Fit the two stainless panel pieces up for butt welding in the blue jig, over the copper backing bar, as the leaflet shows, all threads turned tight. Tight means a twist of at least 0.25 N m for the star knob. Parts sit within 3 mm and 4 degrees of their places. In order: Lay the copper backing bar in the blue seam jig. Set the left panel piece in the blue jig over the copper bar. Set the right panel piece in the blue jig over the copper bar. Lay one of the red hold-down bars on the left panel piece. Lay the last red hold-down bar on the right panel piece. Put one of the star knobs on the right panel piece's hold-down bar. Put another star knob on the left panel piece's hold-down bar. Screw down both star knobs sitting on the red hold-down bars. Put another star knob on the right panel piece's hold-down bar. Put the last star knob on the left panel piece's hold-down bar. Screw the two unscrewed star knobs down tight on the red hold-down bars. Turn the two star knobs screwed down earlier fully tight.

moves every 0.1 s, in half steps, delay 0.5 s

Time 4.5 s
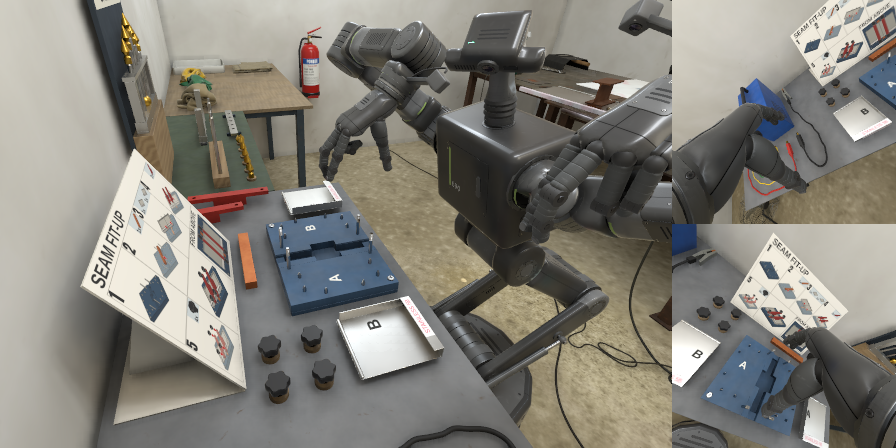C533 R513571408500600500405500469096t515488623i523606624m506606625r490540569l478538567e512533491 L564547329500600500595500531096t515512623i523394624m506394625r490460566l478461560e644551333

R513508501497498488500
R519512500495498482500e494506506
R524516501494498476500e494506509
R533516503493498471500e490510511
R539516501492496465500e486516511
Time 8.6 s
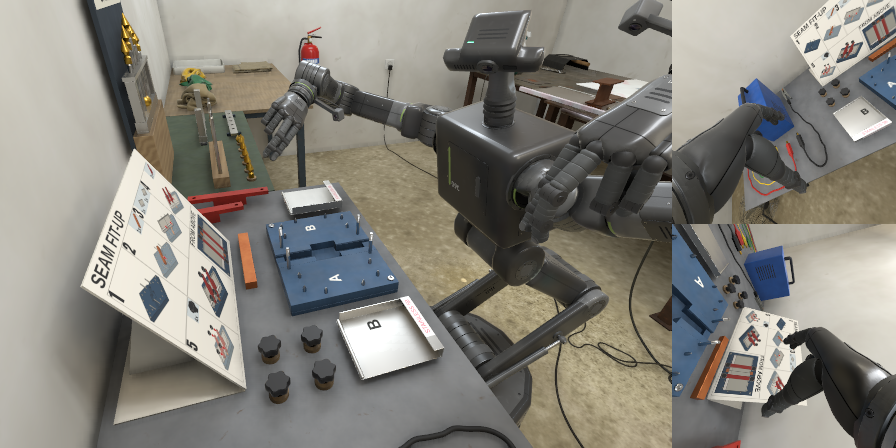C533 R469581448446579470515474405096t515488623i523606624m506606625r490540566l479539560e509576554 L564547329500600500595500531096t515512623i523394624m506394625r490460566l478461560e644551332

R541514545515504469500
R537510538513504472500
R531508533510502479500
R522504524509500485500
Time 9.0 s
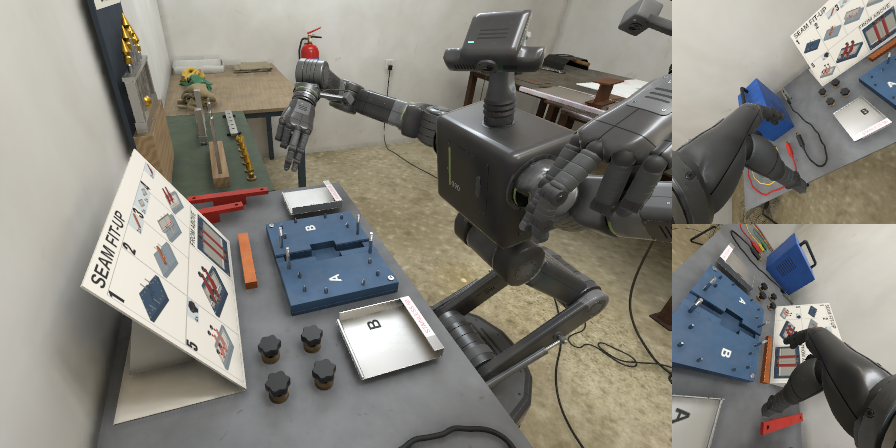C533 R481590462476596487501487401096t515488623i523606624m506606625r490540566l479539560e513576560 L564547329500600500595500531096t515512623i523394624m506394625r490460566l478461560e644551332

R516502518507500488500
R510500508
hold
R501498502
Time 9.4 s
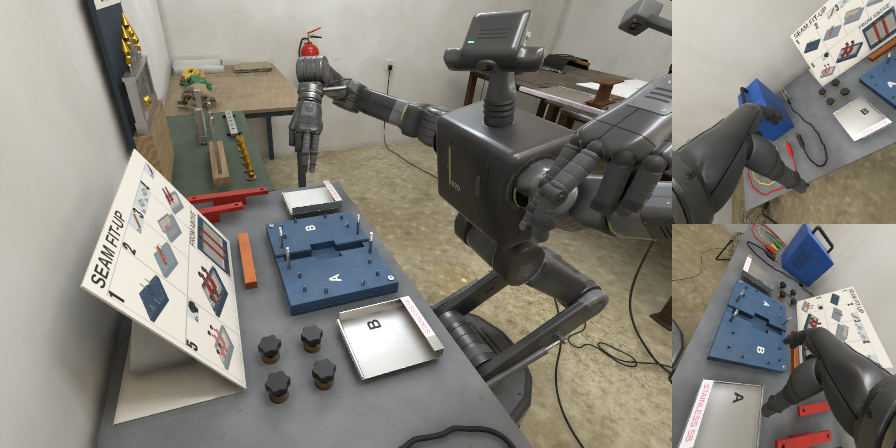C533 R489593471495600497497497400096t515488623i523606624m506606625r490540566l479539560e516576562 L564547329500600500595500531096t515512623i523394624m506394625r490460566l478461560e644551332

hold
hold
hold
hold
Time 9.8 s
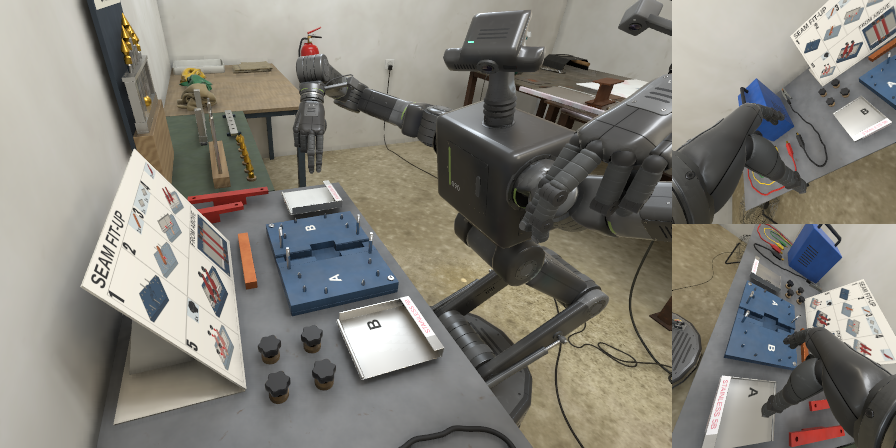C533 R491594473500600500497500400096t515488623i523606624m506606625r490540566l479539560e516576563 L564547329500600500595500531096t515512623i523394624m506394625r490460566l478461560e644551332

R501498502
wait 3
R501498502 L502500499
L502506496503498501500
L501514490507494503500
L499522484509492503500e502524492
L497530481511492502500e503528491
L494538480514490503500e501536487
L490544480517490504500e496544483
L482552480518490502500e490552480
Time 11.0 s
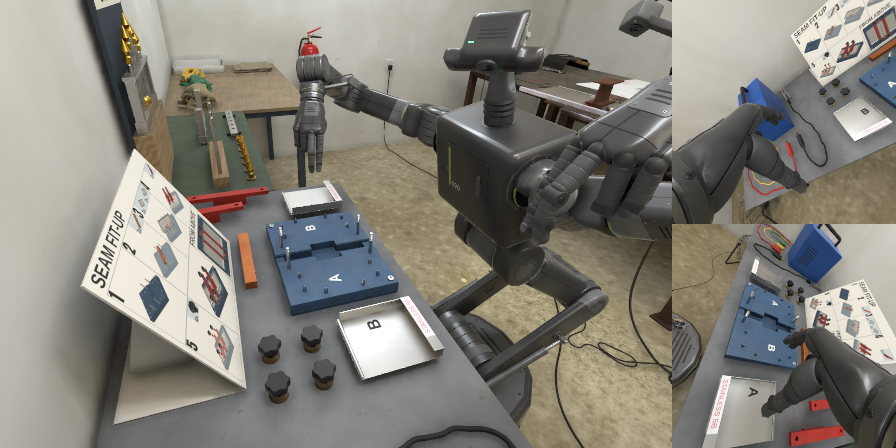C533 R491594473500600500497500400096t515488623i523606624m506606625r490540566l479539560e517576563 L564548328500600502595500532096t515512623i523394624m506394625r490460566l478461560e644553331

L473558484518490502500e483556478
L462564493518492502500e476558478
L454564503520494501500e469560477
L444566513519494500500e456556476
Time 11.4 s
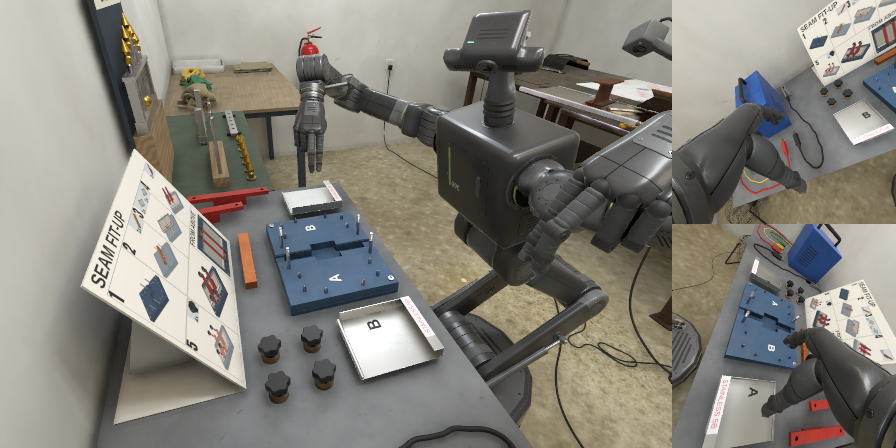C533 R491594473500600500497500400096t515488623i523606624m506606625r490540566l479539560e516576563 L563555324497599511592499539096t515512623i523394624m506394625r490460566l478461560e644561329

L434562526516498499500e445552478
L424560540516502499500e435550478
Re496504498 L418552553513504498500e427540483
L413542568508506497500e419526486
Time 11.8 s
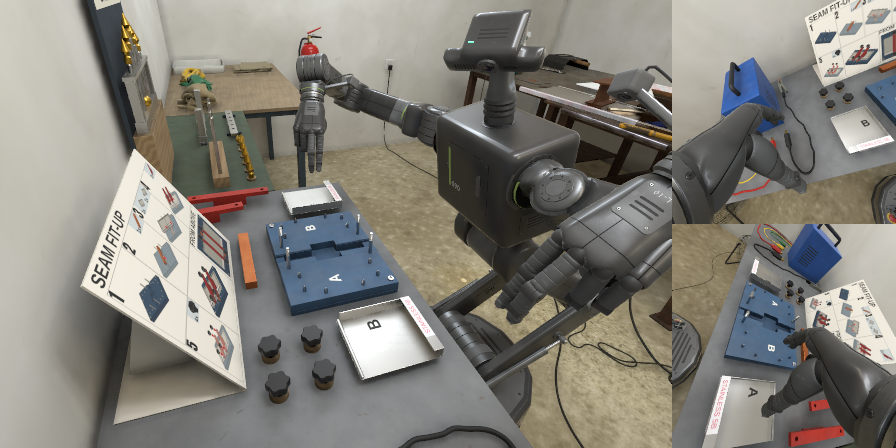C533 R491594473500600500497500400096t515488623i523606624m506606625r490540566l479539560e516576563 L556568322494597525590495544096t515512623i523394624m506394625r490460566l478461560e639573324

L414534577502506496500e412516490
L416526588498508497500e409504495
L423520595494510499500e412494500
L432514597492510498500e417484504
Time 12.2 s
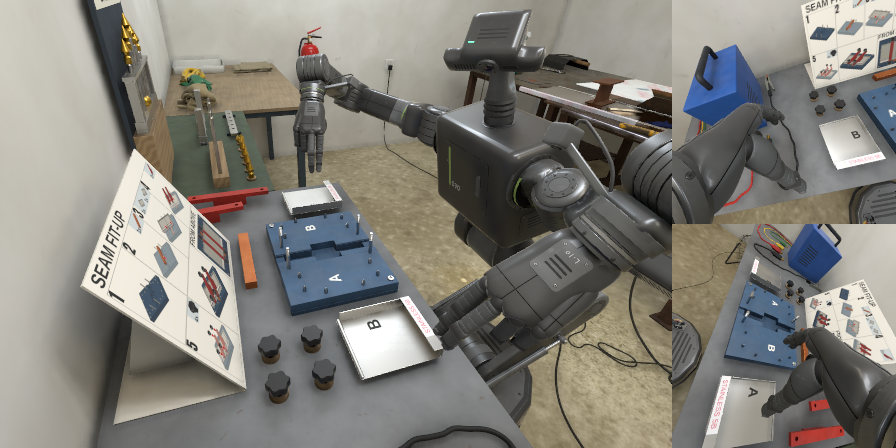C533 R491594473500600500497500400096t515488623i523606624m506606625r490540566l479539560e517576563 L541582328494593537589488543096t515512623i523394624m506394625r490460566l478461560e626584320

L437512598487510499500e416470510
L444508594483510499500e421462513
L456504586481508500500e430456517
L464504581479508501500e435454521
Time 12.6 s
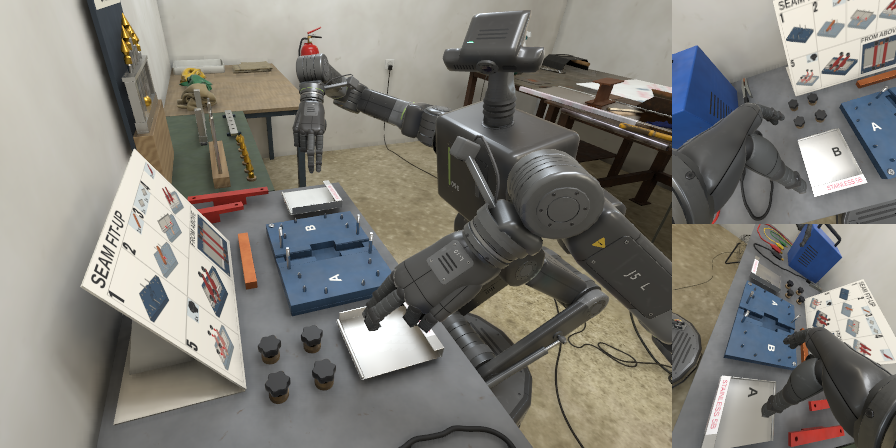C533 R491594473500600500497500400096t515488623i523606624m506606625r490540566l479539560e516577563 L523589345499592538591485538096t515512623i523394624m506394625r490460566l478461560e607585318

L472504571481506503500e445456522
L477504560481506503500e451452524
L482504550481504503500e462454522
L487500542482502505500e466456525
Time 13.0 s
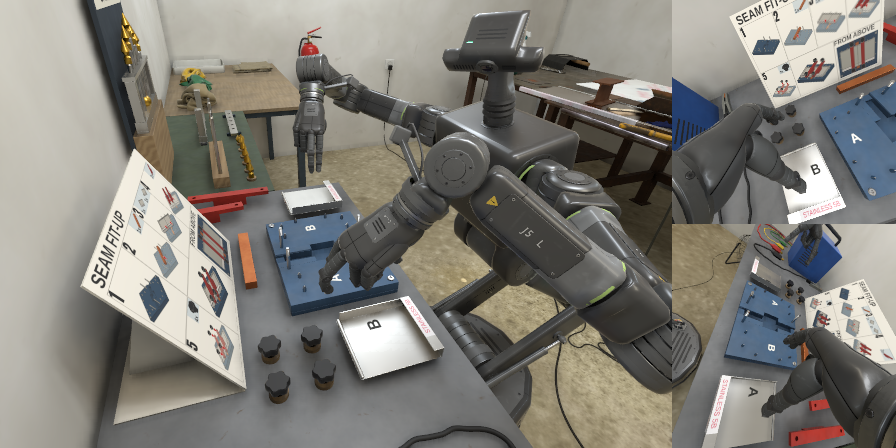C533 R491594473500600500497500400096t515488623i523606624m506606625r490540566l479539560e516577563 L510592364503596528594487533096t515512623i523394624m506394625r490460566l478461560e590577321

L492502532483502504500e475460521
L494502523488502503500e482470516
L496502517489502502500e484480513
L499498510e490484511
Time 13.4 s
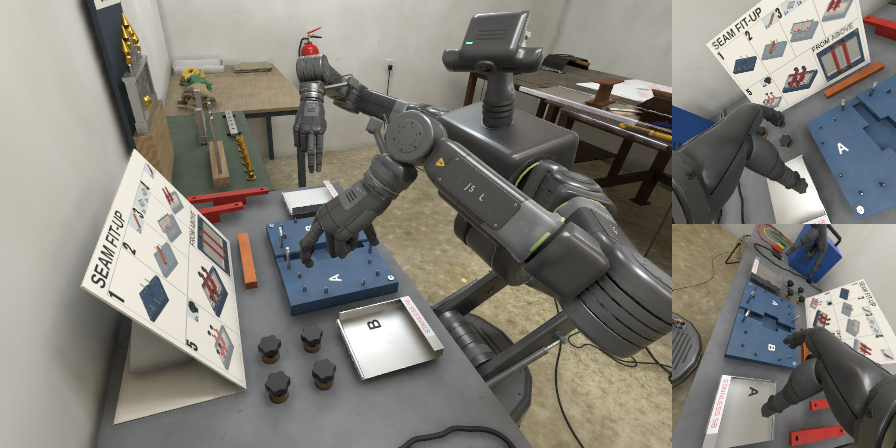C533 R491594473500600500497500400096t515488623i523606624m506606625r490540566l479539560e516577563 L504593378503599514595493530096t515512623i523394624m506394625r490460566l478461560e579567326

L501496504497500502500
hold
L502500499500500500500
hold
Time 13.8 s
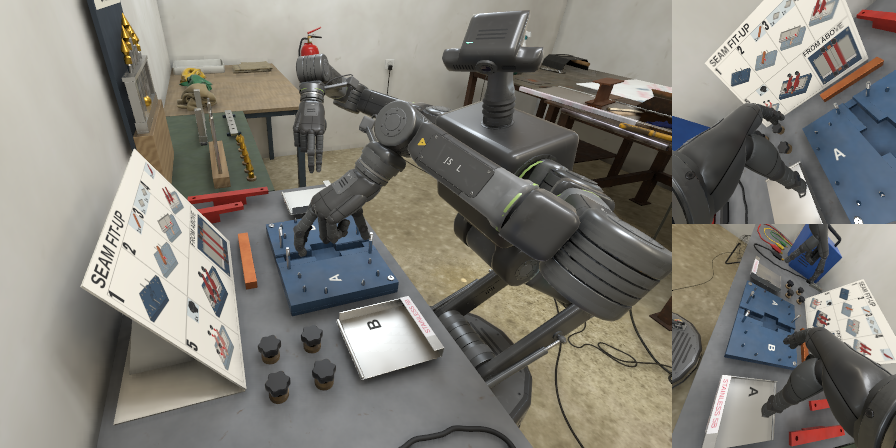C533 R491594473500600500497500400096t515488623i523606624m506606625r490540566l479539560e516577563 L502594384501600503596499529096t515512623i523394624m506394625r490460566l478461560e575561330

hold
hold
hold
L504496499
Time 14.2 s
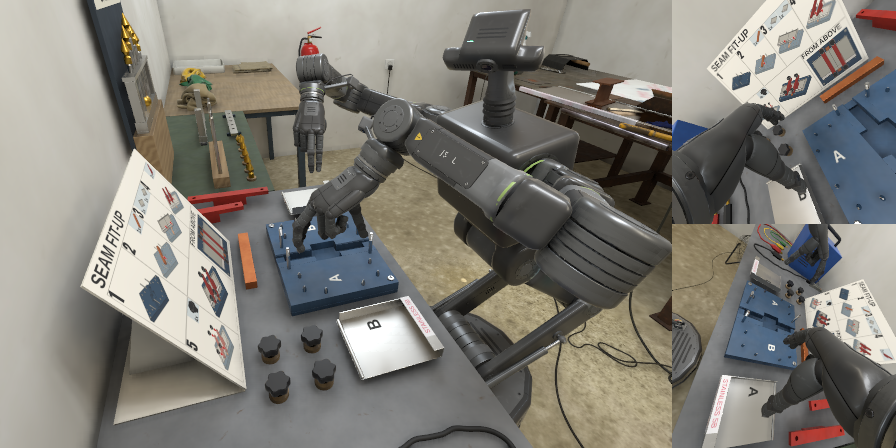C533 R491594473500600500497500400096t515488623i523606624m506606625r490540566l479539560e517576563 L501594385500600500596500529096t515512623i523394624m506394625r490460566l478461560e574559330

hold
L504496499
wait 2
R503502501502500499500t500502500i500495501m500498500 L489500509t500498500i500505501m500502500
R502506499503498501500t500507501i500490501m500493500 L477500520498500501500t500493501i500510501m500507500
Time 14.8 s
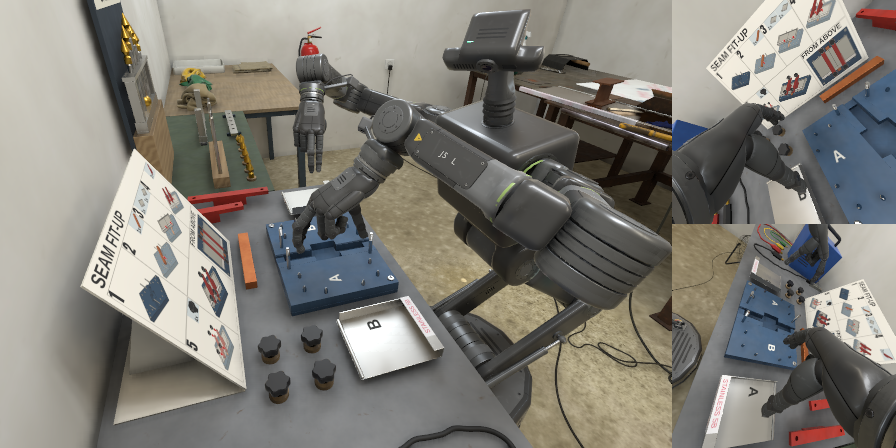C533 R491594473500600500497500400096t515488623i523606624m506606625r490540566l479539560e517576563 L502594384500600500596500529096t515512623i523394624m506394625r490460566l478461560e575559330

R502510499506496501500t500512501i501486501m500488500 L464502528499500503500t500489501i501514501m500512500
R502510499506494501500t500514501i501488500m500488500 L455500534499500503500t500486501i501512500m500512500
R504512499506494501500t500511500i500489500m500488500 L450500540498500504500t500488500i500511500m500512500
R504512499506494501500t500510500i500489500m500488500 L448500541499500506500t500489500i500511500m500512500
R503514498506494501500t500512500i500488500m500488500 L448502541499500506500t500488500i500512500m500512500e453490542
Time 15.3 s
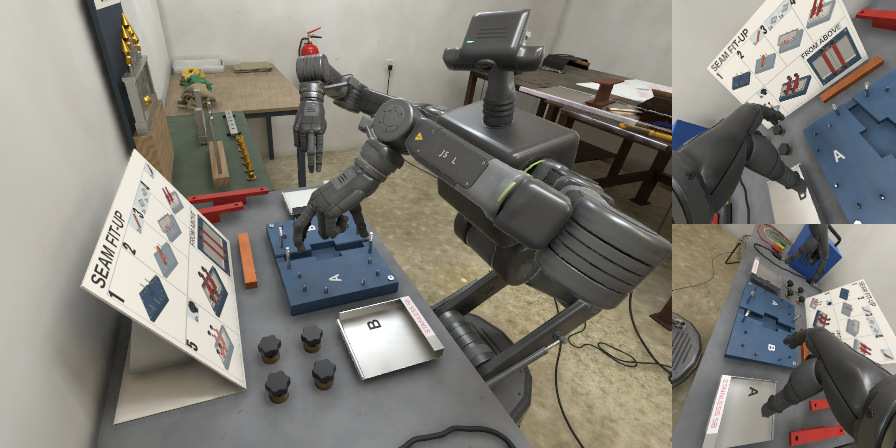C533 R491594473500600500497501400096t515489623i523602625m506605625r490540566l479539560e516577563 L500594386500600500596500529096t515511623i523398625m506395625r490460566l478461560e572559332

R503516498507494500500t500513500i500488500m500488500 L448504541t500487500i500512500m500512500
R503518498507492500500t500511500i500488500m500488500 L447504539499500506500t500489500i500505500m500512500
R503518498508492502500t500510500i500487500m501488500 L447508539t500492500i500505500m500505500
R503518498508492502500t500509500i500488500m501488500 L449516538499500506500t500498500i500503500m500505500
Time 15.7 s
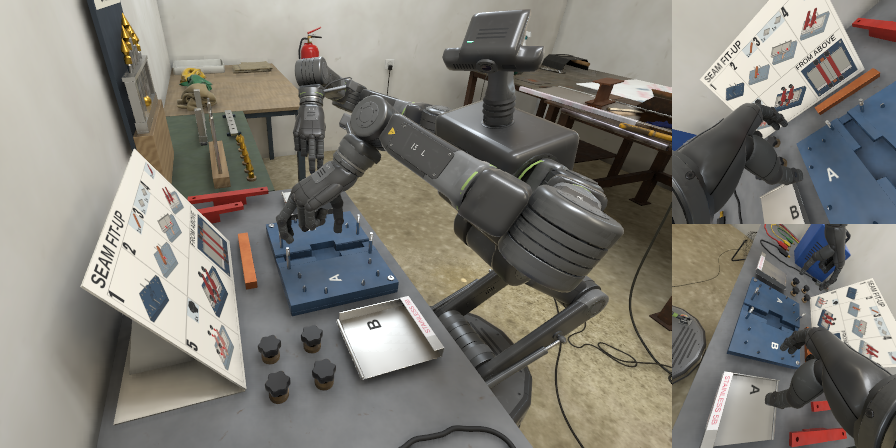C533 R491597473499600504501504400069t515505624i524586626m506590625r490540566l479539560e515577561 L490594393498600499596502529068t515495624i524414626m506410625r490460566l478461560e562558339

R503518498508492502500t500510500i500494500m500489500 L451522539499500506500t500497500
R503518498508492502500t500510500i500496500m500494500 L455528537499500506500t500496499i500503499m500504499l501500499
R505520497507492500500t500504500m500496500 L455534534499500506500t500499500i500501500m500501500l501500500
R505518497507492500500t500502500m500499500 L459540529499500506500e472518535
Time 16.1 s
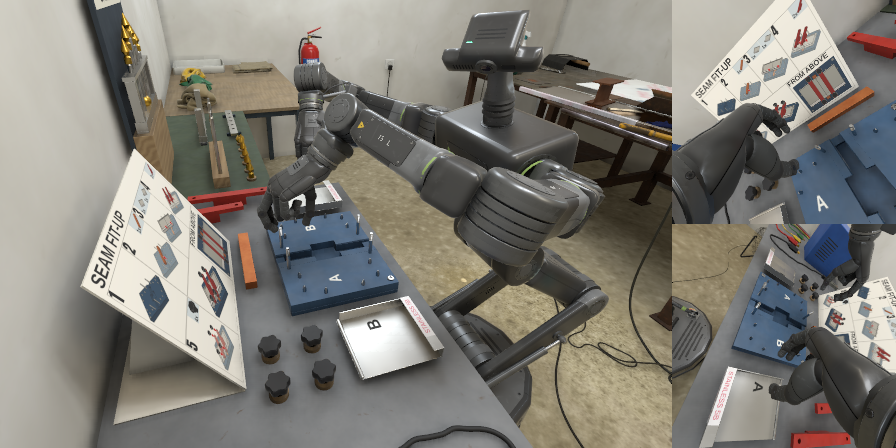C533 R492601473499600509506509401040t515518624i524571626m506575625r490540566l479539560e513578560 L478596402495600498596505529041t515481624i524426626m506425625r490460566l478461560e552558348

R502518496508492502500t500504499i499497499m500497499r500500499l500500499 L464546528499500506500t500501500i500499500
R502518496508492502500t500502500i500500499m500499500 L469550525
R503520498508492502500i500501500 L470556524501500504500
R503518498508492502500m500501500 L473552520499500506500
